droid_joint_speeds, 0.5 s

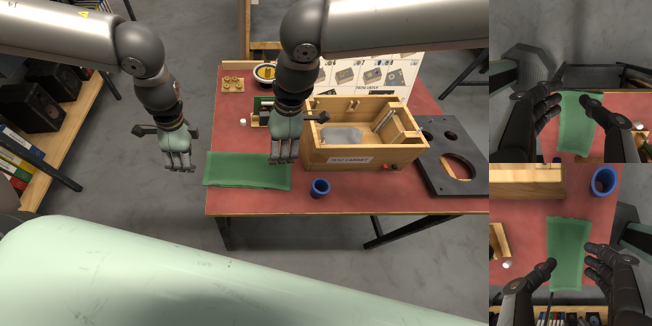R joints 114 9 -110 104 -68 19 -14, 466 7 945, 0 0 -100, -95 -31 0, 43, tips 0 -31 145, 23 30 147, 0 30 147, -23 30 147. L joints 120 51 -124 132 -71 7 -4, 399 249 910, 0 1 -100, 99 16 0, 27, tips 0 23 145, 23 -21 147, 0 -22 147, -23 -21 147. Torso joints 692. Base. Camera 122 17 1404, 52 12 -85, 23 -97 0

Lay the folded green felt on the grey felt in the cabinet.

[-0.08, 0.03, 0.08, -0.04, -0.09, -0.04, 0.64, 0.66, 0.000, 0.000, 0.000, 0.000, 0.000, 0.000, 0.000, 0.000, 0.000, 0.000, 0.000, 0.000, 0.00, 0.00, 0.00, 0.00, 0.00, 0.00, 0.00, 0.79, 0.000, 0.000, 0.000, 0.000, 0.000, 0.000, 0.000, 0.000, 0.000, 0.000, 0.000, 0.000, 0.000, 0.000, 0.000, 0.000]
